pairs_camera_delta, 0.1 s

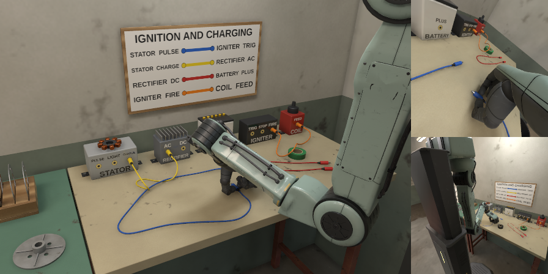R 94 160 1003, -1 88 47, 80 -27 53, 2, tips 22 40 128, 24 69 131, 8 52 89, -13 48 80. Base. Camera 562, 1 -91 -42

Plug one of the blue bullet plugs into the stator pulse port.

position x=+0 y=+1 z=+0 rotation rx=-0.1 ry=+0.0 rz=-0.1 grip=-2 thumb thumb_x=+0 thumb_y=+4 thumb_z=-1 index index_x=+1 index_y=-4 index_z=-2 middle middle_x=+0 middle_y=+0 middle_z=-1 ring ring_x=+0 ring_y=+0 ring_z=+0 | base forward=+0 left=+0 turn_left=+0.0
